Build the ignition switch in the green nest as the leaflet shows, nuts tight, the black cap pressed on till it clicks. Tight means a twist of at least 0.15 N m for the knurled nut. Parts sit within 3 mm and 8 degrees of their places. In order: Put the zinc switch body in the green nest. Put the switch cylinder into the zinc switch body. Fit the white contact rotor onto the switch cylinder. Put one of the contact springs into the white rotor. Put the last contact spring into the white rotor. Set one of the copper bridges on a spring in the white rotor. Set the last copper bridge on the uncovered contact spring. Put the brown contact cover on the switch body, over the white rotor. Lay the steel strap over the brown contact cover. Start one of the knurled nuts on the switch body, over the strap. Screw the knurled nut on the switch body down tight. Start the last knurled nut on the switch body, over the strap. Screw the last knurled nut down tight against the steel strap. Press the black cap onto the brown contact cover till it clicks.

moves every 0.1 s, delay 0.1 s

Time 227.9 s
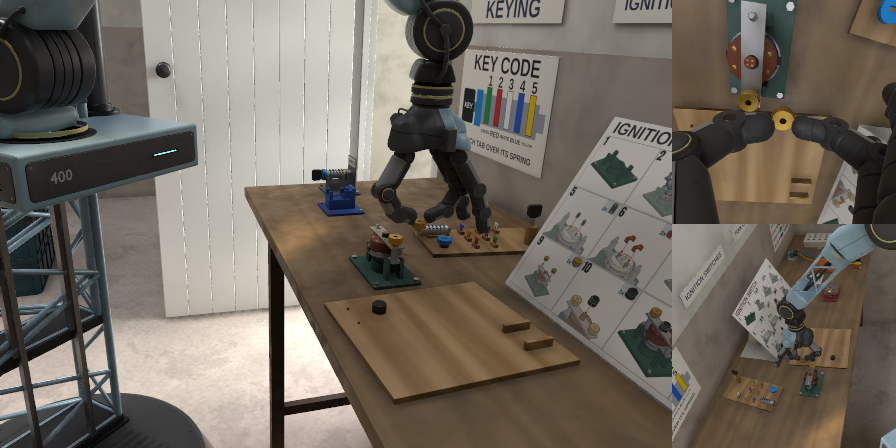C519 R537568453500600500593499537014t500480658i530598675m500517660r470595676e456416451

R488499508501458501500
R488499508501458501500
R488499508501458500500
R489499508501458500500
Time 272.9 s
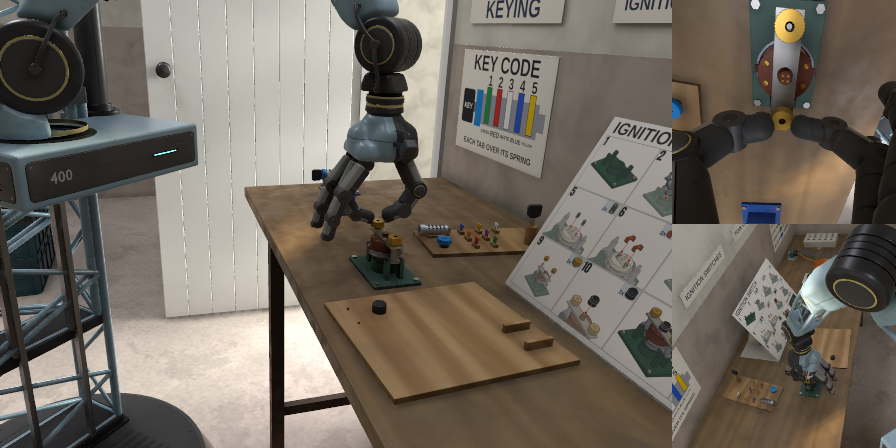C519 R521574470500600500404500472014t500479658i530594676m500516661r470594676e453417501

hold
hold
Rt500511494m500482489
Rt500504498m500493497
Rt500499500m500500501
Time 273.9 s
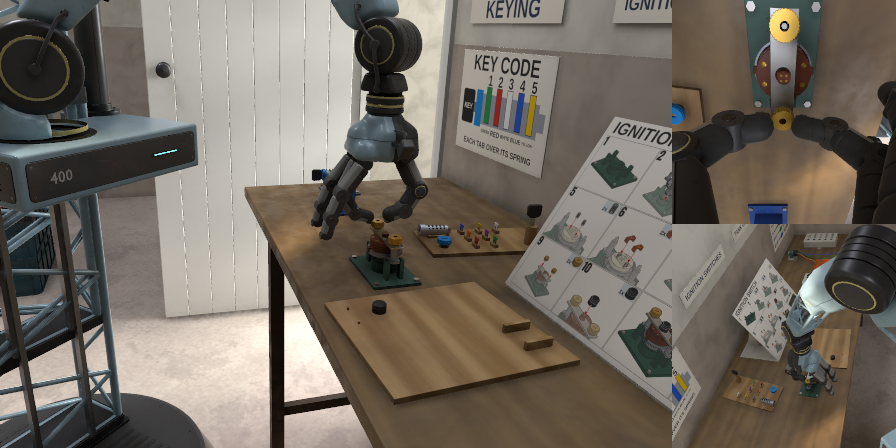C519 R521574470500600500403500474015t500478658i530594677m500517661r470595676e453417502

Rt500498500i500519489m500505499r500516491
Ri500520488m500502499r500521488
Rt500501499i500518488r500519487
Ri500513490
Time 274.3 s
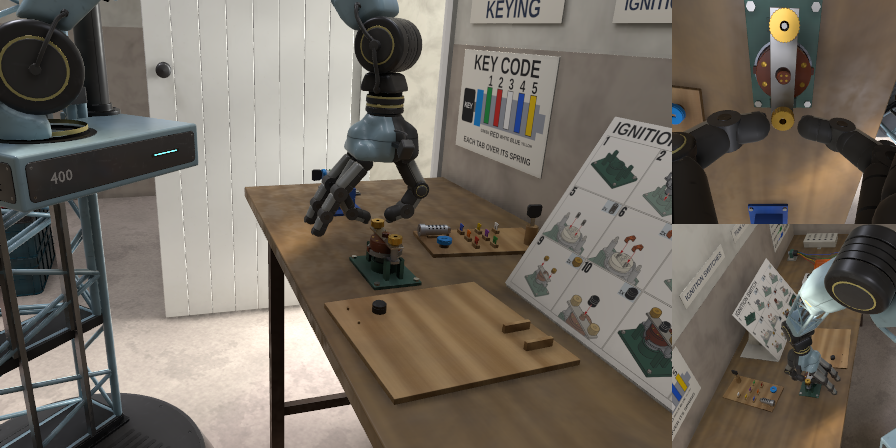C519 R521574470500600500403500474024t500475658i530610668m500522661r470610668e453417502

Rt500501500i500509493r500507494
R500498500
R500496500i500503498
R500492500
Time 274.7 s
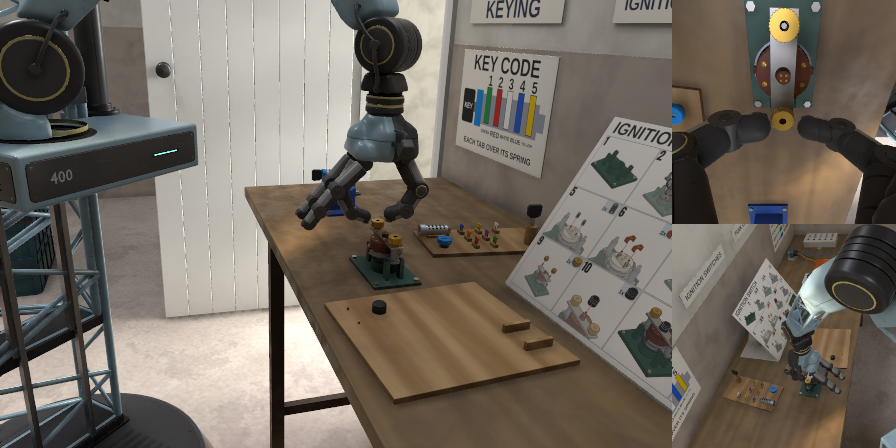C519 R521574470500600500403500474023t500476658i530624658m500522660r470622660e453417502

R499489500
R500491500r500501499
hold
R500500500
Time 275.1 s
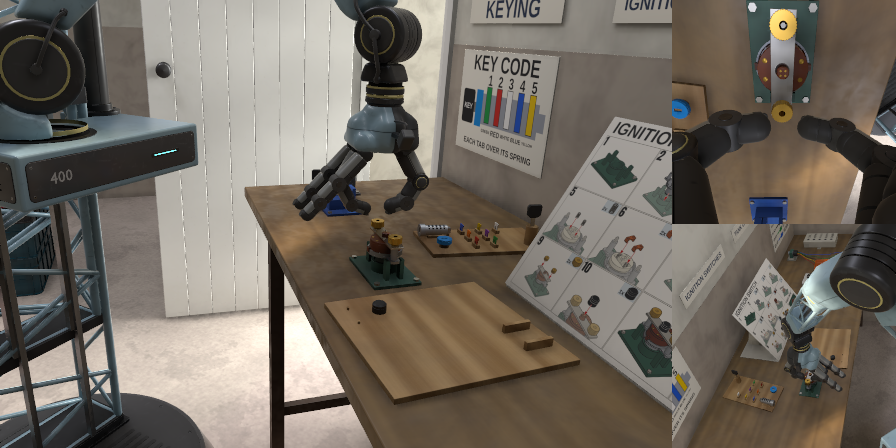C519 R521570470500600500403500474023t500476658i530625657m500522660r470624658e451415502

hold
hold
hold
R500491492500499498500m500499500
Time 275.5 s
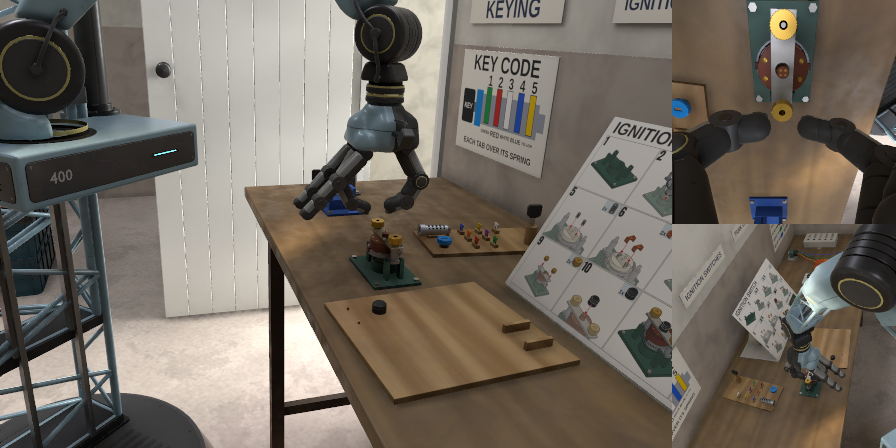C519 R521570470500600500403500474023t500476658i530625657m500522660r470623658e451415502

R499483483500497495500
R498482474500495491500
R498487471499493487500
R499491470498492484500
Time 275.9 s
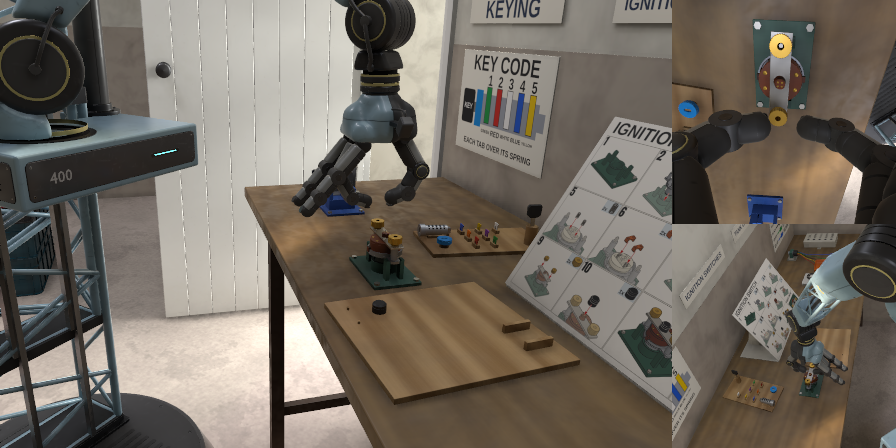C519 R521565464507600499405507470022t500476658i530625657m500521660r470623658e445411497

R498493469496492484500e481485468
R498497464495492488500e490491475
R499502461494491493500e501498480
R501509458495490500500e515506485
